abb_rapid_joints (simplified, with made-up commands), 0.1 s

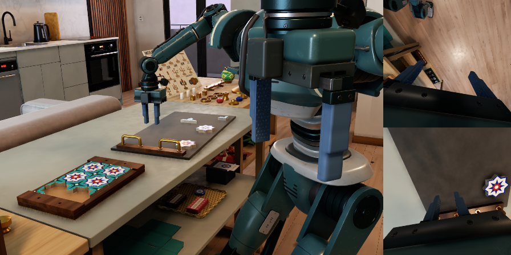R joints 51 111 -82 108 95 -59 -50, 234 -565 87, 0 -1 -100, -72 69 -1, 33. L joints 2 109 12 100 111 -100 13, 357 472 339, 0 0 -100, 0 100 0, 110. Torso joints 391. Base. Camera 589 792 479, -34 -89 -29, -93 36 -3
T_ROB_R: MoveAbsJ [51.1,111.4,-81.8,107.6,94.7,-58.9,-50.2], v10, fine, tool0;
T_ROB_R: g_MoveTo 33.3;
T_ROB_L: MoveAbsJ [1.6,108.6,12.0,99.8,110.9,-99.7,13.3], v10, fine, tool0;
T_ROB_L: g_MoveTo 110.0;
Set_torso [391.1];
Set_base [0.0,0.0,0.0];

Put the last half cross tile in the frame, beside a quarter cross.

T_ROB_R: MoveAbsJ [51.3,117.7,-88.3,103.8,100.7,-54.1,-63.8], v400, fine, tool0;
T_ROB_L: MoveAbsJ [1.6,108.6,12.1,99.8,111.0,-99.7,13.3], v10, fine, tool0;
Set_base [-0.1,-0.1,0.0];
